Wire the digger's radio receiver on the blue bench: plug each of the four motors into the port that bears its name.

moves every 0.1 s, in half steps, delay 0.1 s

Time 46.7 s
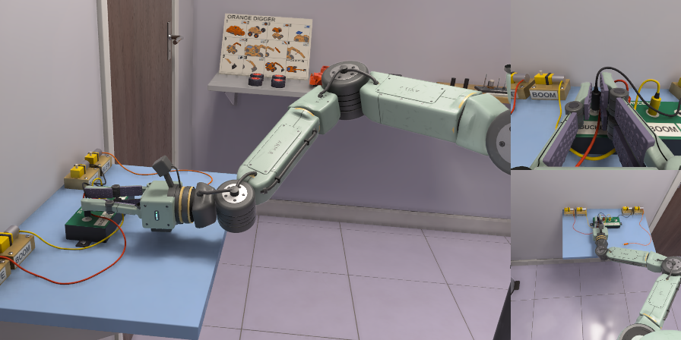C522 R436594450400506507507497600010e550552508

R499512501500488497500
R497520503500480497500
R498526504500476497500
R498528504500476494500
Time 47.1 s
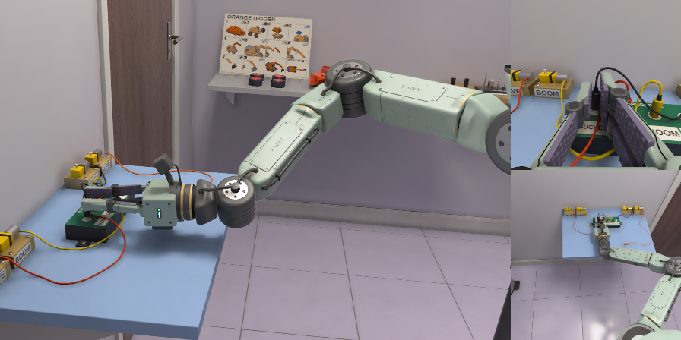C522 R436594451400505494494497600010e554552512

R500528503502482493500
R500526503502490493500
R500526500
hold
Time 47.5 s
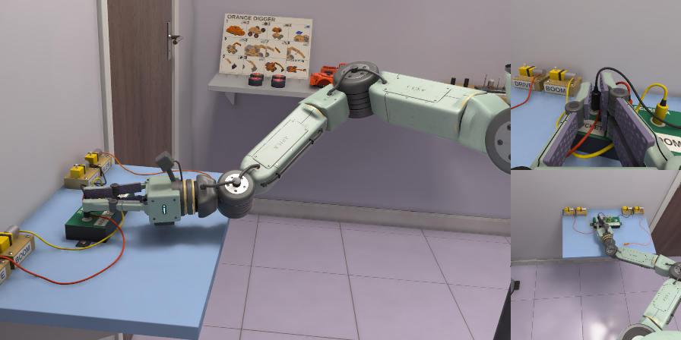C522 R436595451401505485485497599010e557553515

hold
R500528500499506493500
R500530500499516493500
R500530497499524493500
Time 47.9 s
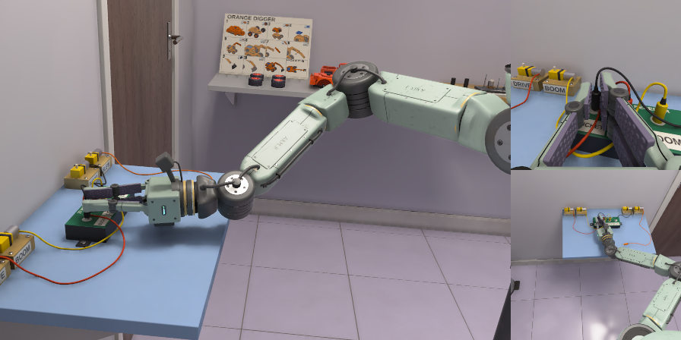C522 R436595451400505493493497600010e555553513

R500530497500530492500
R499528496499532493500
R500528497499532493500
R500528497499530493500e463516458
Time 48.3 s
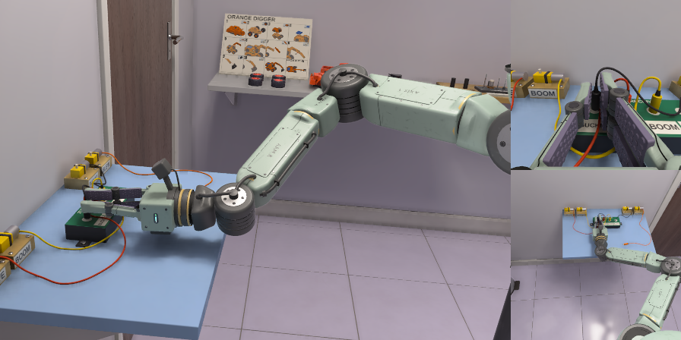C522 R436595450401505516516497599010e548555506

R499528499497528491500e466512461
R499528499497522491500
R500528500499514493500
R501528501499498493500
